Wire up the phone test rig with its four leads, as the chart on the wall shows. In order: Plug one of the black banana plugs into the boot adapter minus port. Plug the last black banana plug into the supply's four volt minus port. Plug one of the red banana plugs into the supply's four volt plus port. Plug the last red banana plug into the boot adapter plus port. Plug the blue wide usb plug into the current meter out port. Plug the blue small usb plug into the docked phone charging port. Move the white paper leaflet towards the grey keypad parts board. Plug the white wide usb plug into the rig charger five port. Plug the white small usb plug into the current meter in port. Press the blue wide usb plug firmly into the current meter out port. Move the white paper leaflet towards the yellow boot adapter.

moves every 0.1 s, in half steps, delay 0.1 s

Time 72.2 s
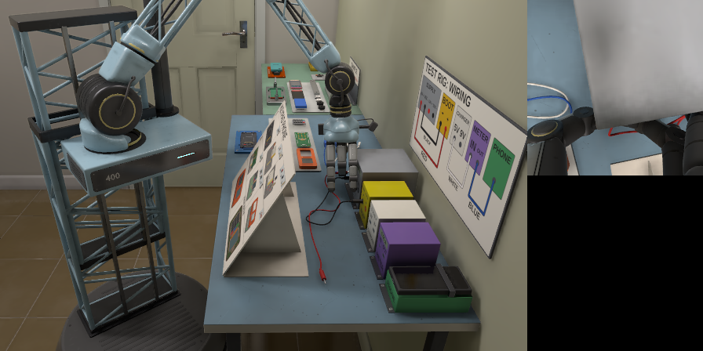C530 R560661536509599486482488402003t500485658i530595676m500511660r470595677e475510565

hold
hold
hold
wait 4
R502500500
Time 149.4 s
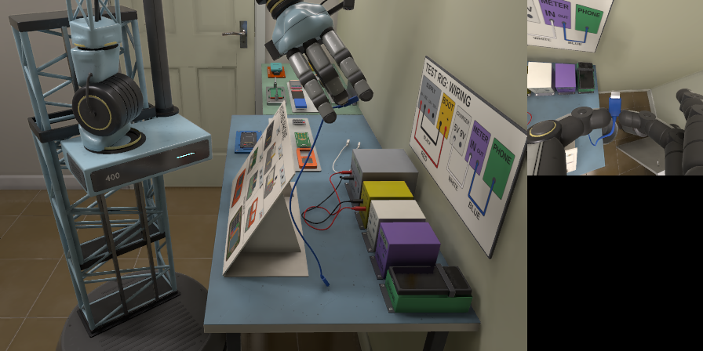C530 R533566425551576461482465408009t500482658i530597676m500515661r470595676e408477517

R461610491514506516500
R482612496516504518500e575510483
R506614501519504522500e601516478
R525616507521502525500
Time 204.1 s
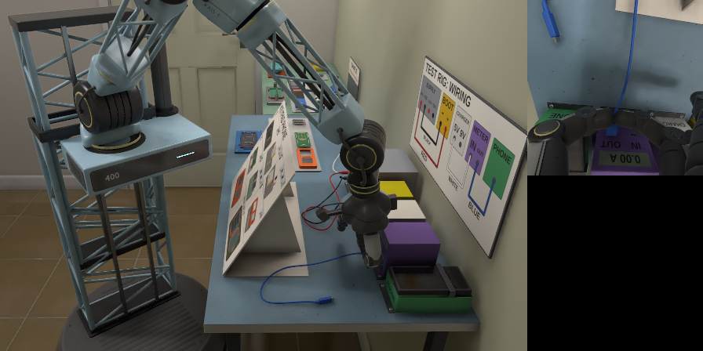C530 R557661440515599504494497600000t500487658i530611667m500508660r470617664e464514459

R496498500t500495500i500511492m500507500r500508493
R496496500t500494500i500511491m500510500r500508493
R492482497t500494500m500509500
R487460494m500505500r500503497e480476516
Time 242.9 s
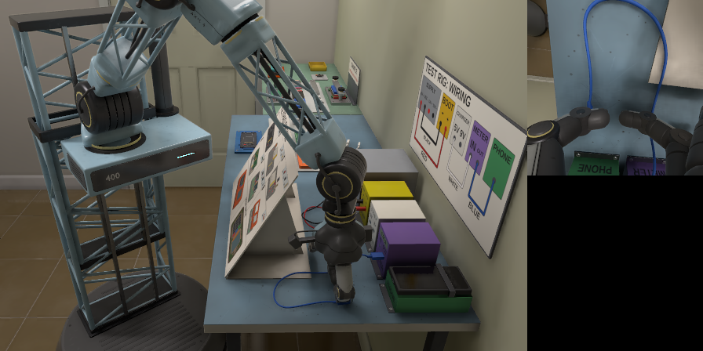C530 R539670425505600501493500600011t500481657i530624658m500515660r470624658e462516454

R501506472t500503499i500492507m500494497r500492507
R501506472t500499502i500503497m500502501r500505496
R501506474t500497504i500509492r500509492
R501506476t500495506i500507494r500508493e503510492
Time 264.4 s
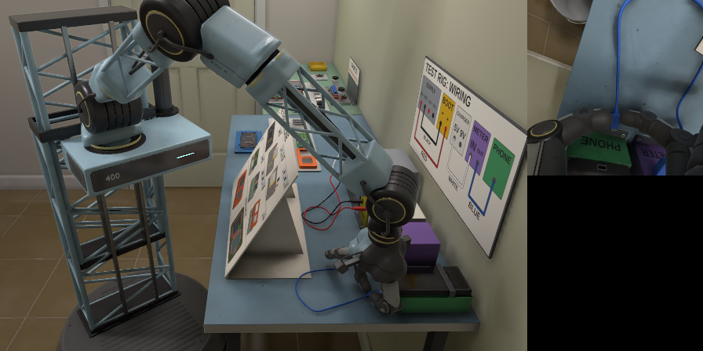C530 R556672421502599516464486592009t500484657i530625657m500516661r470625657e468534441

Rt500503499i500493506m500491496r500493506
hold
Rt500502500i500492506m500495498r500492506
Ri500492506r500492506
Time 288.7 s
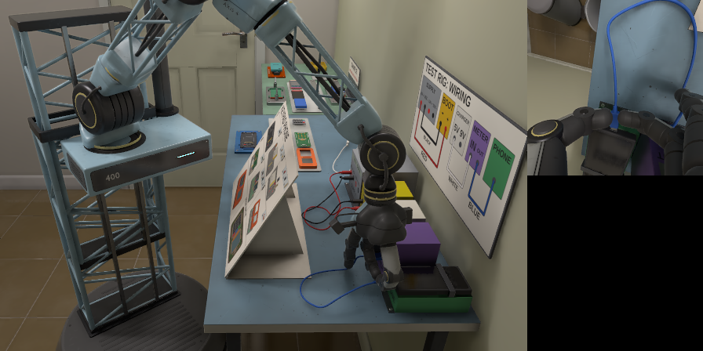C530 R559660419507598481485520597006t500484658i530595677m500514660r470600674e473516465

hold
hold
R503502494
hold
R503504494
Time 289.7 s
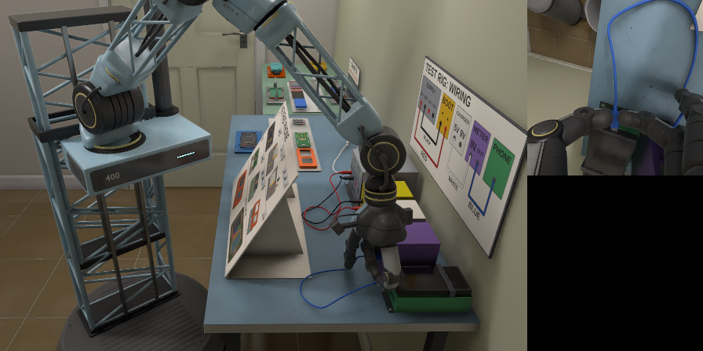C530 R559660419507598481484520597006t500485658i530595677m500514660r470601673e473517465

hold
R505502495
hold
hold
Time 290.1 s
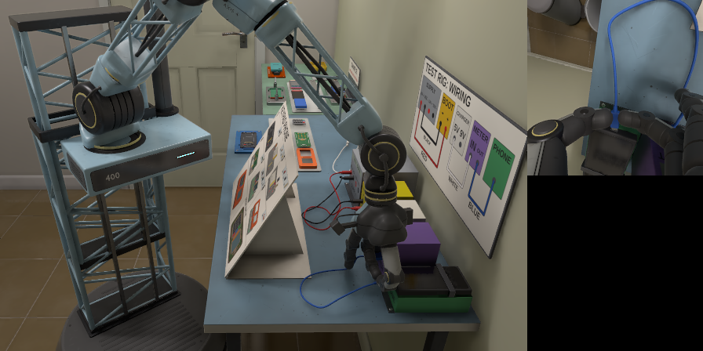C530 R559660419507598481484520597006t500485658i530595677m500514660r470601673e473517465

R503502494
hold
hold
R503502494502502500500
R503502494506502501500
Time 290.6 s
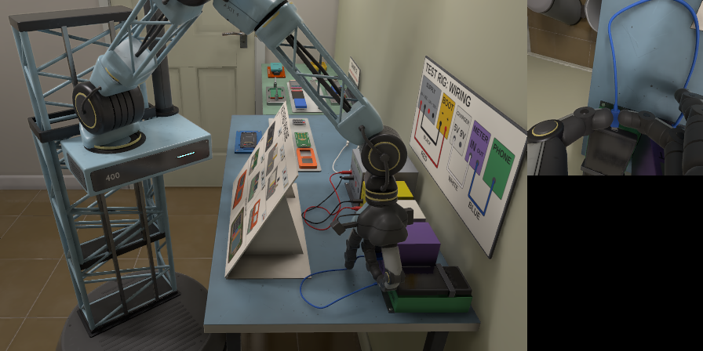C530 R559660419507598481484520597006t500485658i530595677m500514660r470601673e473517465

R501502494510502501500
R500500496512504501500
R500498496514502504500m500492496
R500498496514502504500
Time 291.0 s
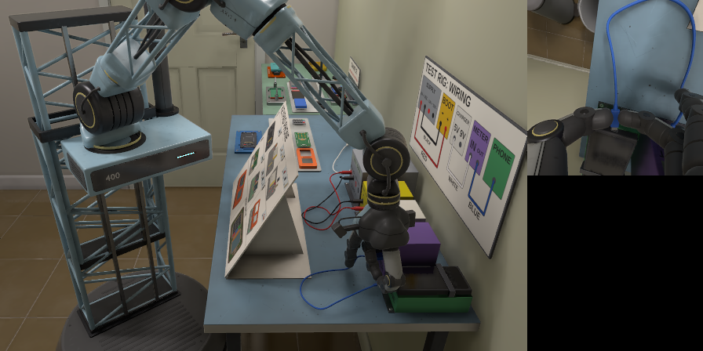C530 R559661418506599487484514598006t500485658i530595677m500514660r470601673e472518461

R500500496514500502500
R500500496514500502500
hold
hold
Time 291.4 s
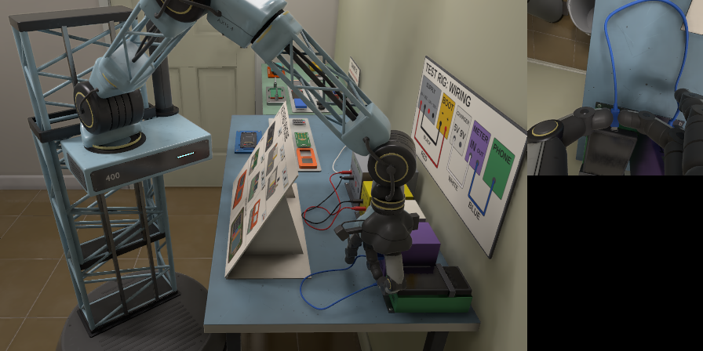C530 R559661418504600495484505599006t500485658i530595677m500514660r470599674e470521456

R500498498502502498500
hold
hold
R500498498500500500500m500494497
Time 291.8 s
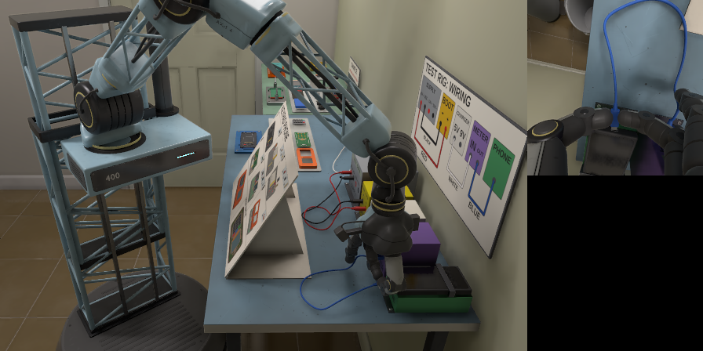C530 R559661418505600497484503599005t500485658i530595677m500514660r470599674e470522454

R498500500
R498500500498500502500
Rt500504498i500501499r500496502
R500500500i500502499m500495498r500498501
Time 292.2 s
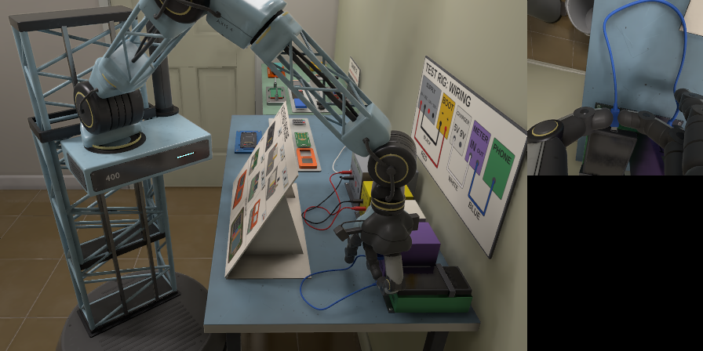C530 R559661419504600496484504599006t500485658i530595677m500514660r470599674e470522455

Ri500503499
Rt500503498i500503499r500499500
hold
Ri500502499r500501500
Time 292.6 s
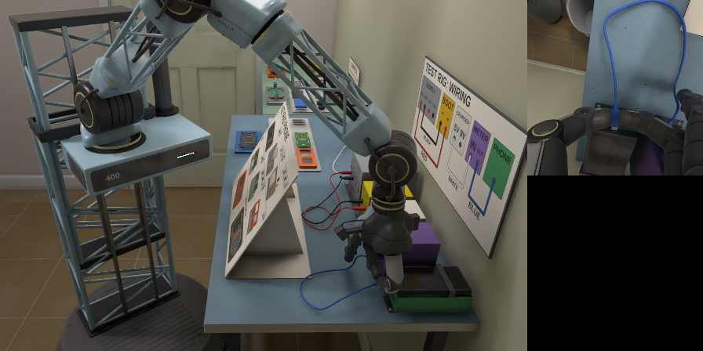C530 R559661419504600496484504599005t500485658i530598675m500514661r470599674e470522455

hold
hold
Ri500502499
R502500500
hold
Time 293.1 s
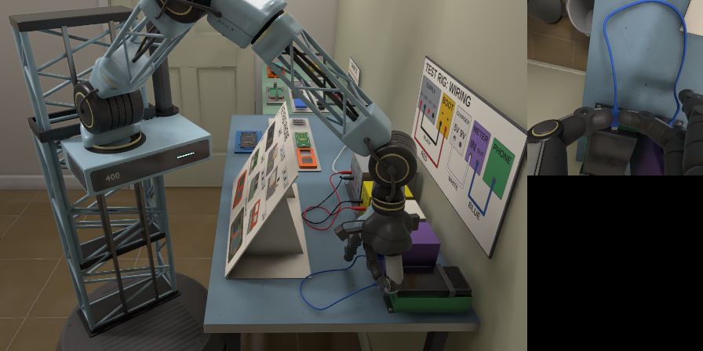C530 R559661418504600496484504599005t500485658i530600674m500514661r470601674e470522455

R502500500
R502498500
hold
hold
hold
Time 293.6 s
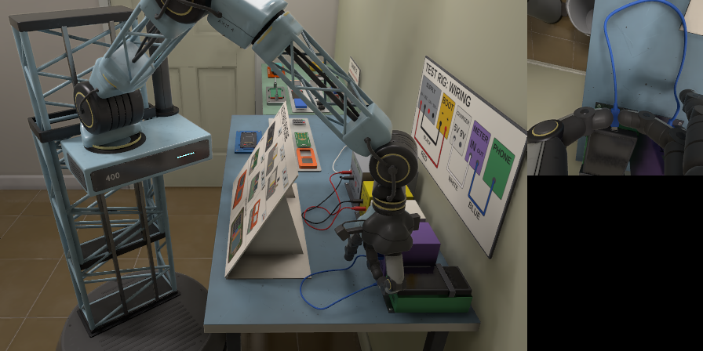C530 R559661418504600496484504599005t500485658i530600674m500514661r470601674e470522455

R500500500502500500500
R500500500506500501500
R500500498508500499500
R498500498510500499500
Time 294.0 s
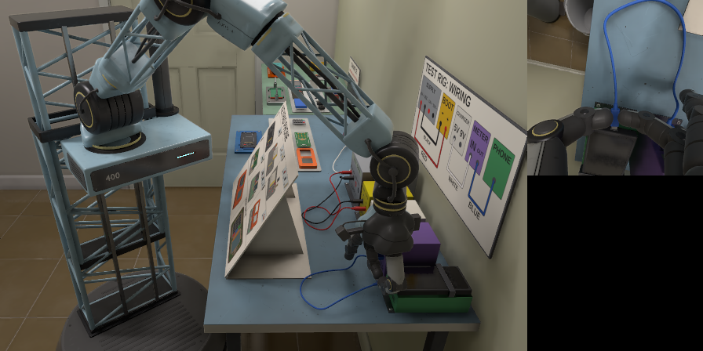C530 R559660419504600499484502599005t500485658i530600674m500514661r470601674e470522454

R498500498
R500502500504500500500
hold
R502500500
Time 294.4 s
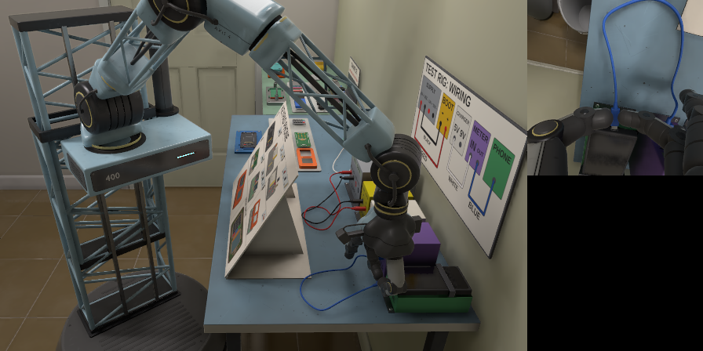C530 R559661419504600503484498599006t500485658i530600674m500514661r470600674e469524451

hold
hold
hold
R496498500
R492496501
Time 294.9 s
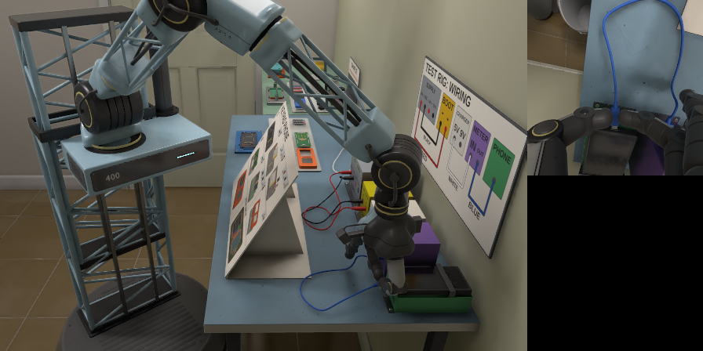C530 R560661419504600503484498599005t500485658i530600674m500514661r470600674e469524451

R491490505500496502500
R493480509500490504500
R494472513501484508500e502490514
R496468518501480510500
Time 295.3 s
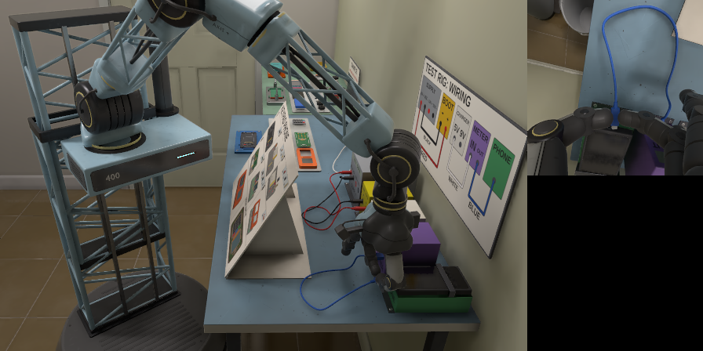C530 R558658420502600503480498598005t500485658i530600674m500514661r470600674e468523452

R498466520501480510500
R500464520501480510500
R500464520501478508500
R504468521499478508500
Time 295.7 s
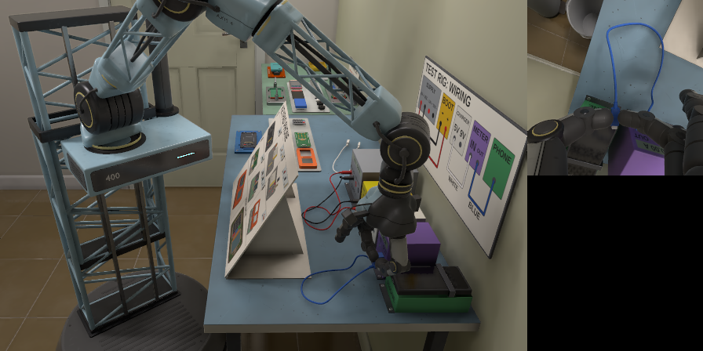C530 R557651423495600503466495594005t500485658i530600674m500514661r470600674e468521455

R508474521499478508500
R513478522499476508500
R519482524497476506500
R521482525497476506500
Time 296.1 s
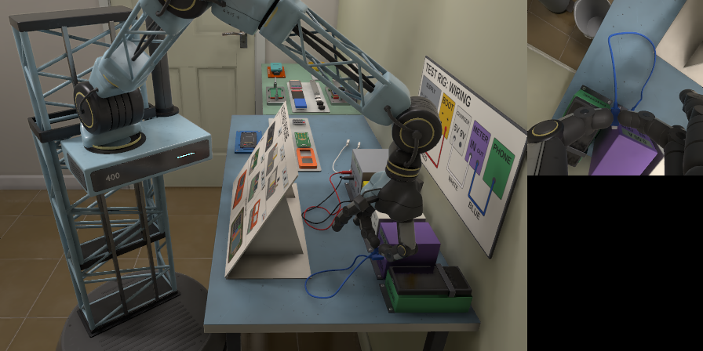C530 R559646428490599501451494587005t500485658i530600674m500514661r470600674e470520457

R521484525498476504500
R520490521498478504500
R518500518498480502500
R516506516500484502500
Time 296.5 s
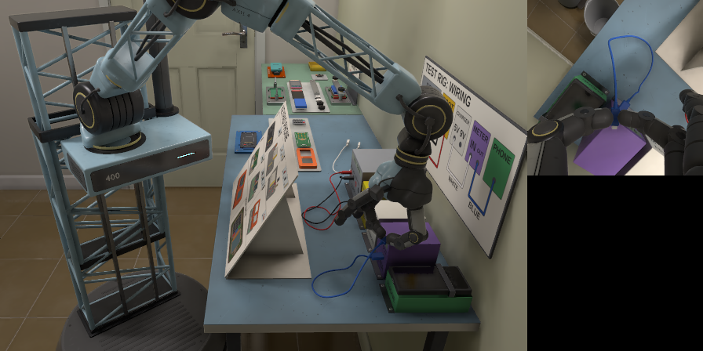C530 R564643432487599497438494578005t500485658i530600674m500514661r470600674e473520460

R515510512500484500500m500494497r500501499
R515510512500486500500
R509506509500490500500
hold
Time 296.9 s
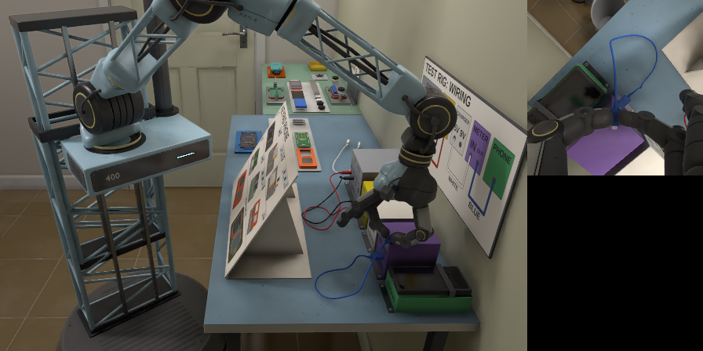C530 R567645435487599496430494571005t500485658i530600674m500514661r470601673e475522460

hold
R500498500
hold
hold
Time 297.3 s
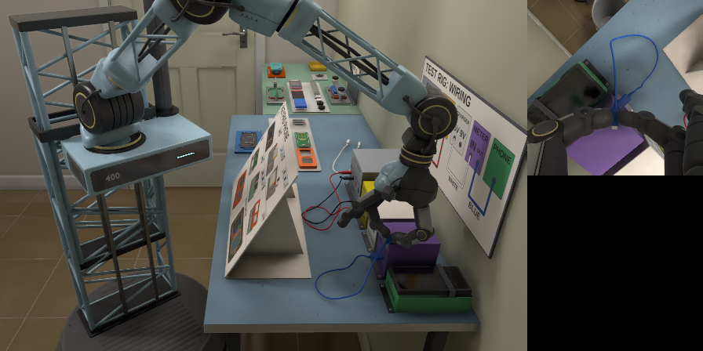C530 R567645435487599496429494571005t500485658i530600674m500514661r470601673e476523460

hold
R500504498
R500508498
R500510498502500496500
R500506500505500495500t500502499m500495497
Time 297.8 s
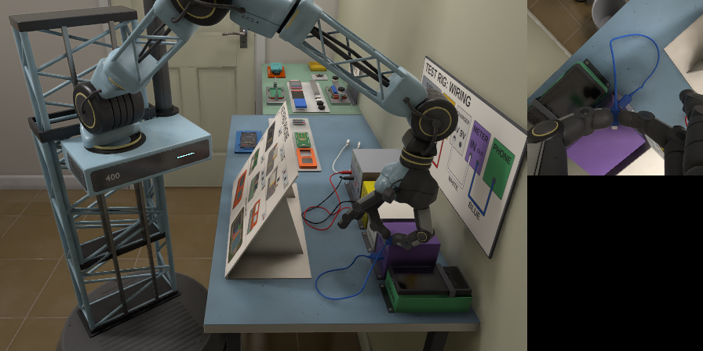C530 R567646435487599496429494571006t500485658i530600674m500514661r470601673e476523460

R500506498507502493500t500501500m500498500
R500506498507502493500t500499500m500501500
R498506498507500493500
hold
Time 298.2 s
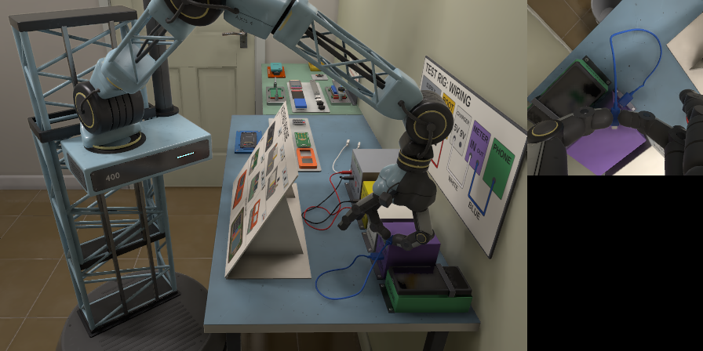C530 R567647435492600500430494571006t500485658i530600674m500514660r470601673e474523458

R498506500504500497500
R496504498504500497500m500500501
R495504495504500497500
R497502496504500497500
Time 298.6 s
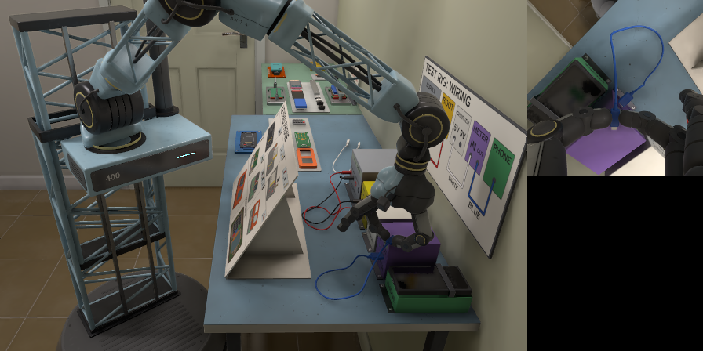C530 R567647435494600503429494571008t500484658i530600674m500515660r470601673e472523456

R498502500
hold
hold
hold
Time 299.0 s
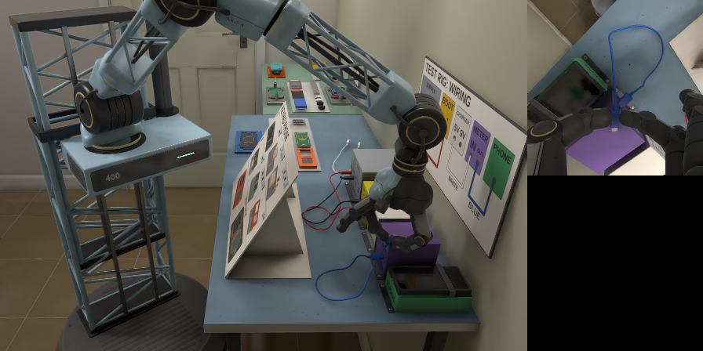C530 R566647434496600504429494570008t500484658i530600674m500515661r470601673e470523455

R502502500493500507500
R504500500486500512500
R506502503482500516500t500500501
R504502502484498516500
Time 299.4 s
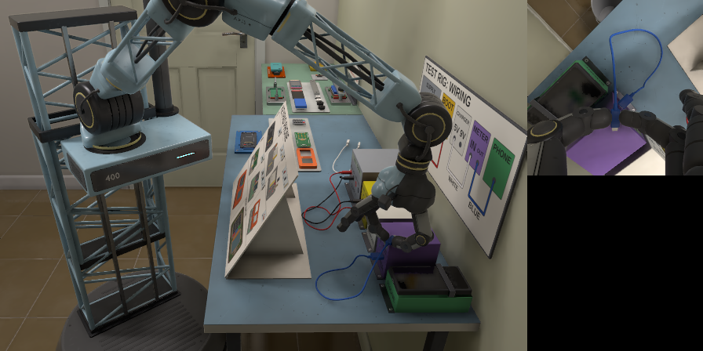C530 R567647434491600499430494571008t500484658i530600674m500515661r470601673e473523457

hold
R502504500498500504500t500499500m500501500
R498506500502502496500t500498500
R498508500507502491500
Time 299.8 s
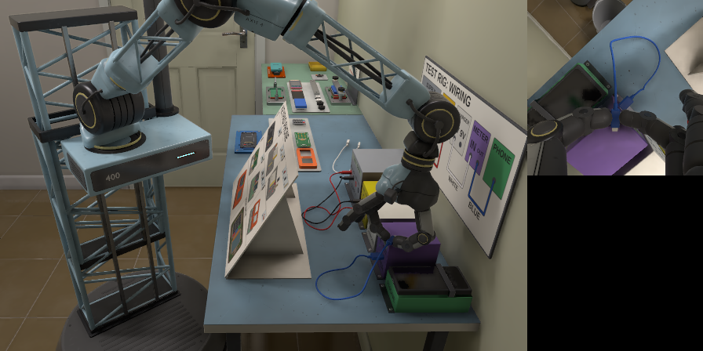C530 R567647434485599494430494571009t500484658i530600674m500516661r470601673e478524461

R498506500511500489500
R498508500514500488500
R500508500514500488500t500498502
R500508500514502488500
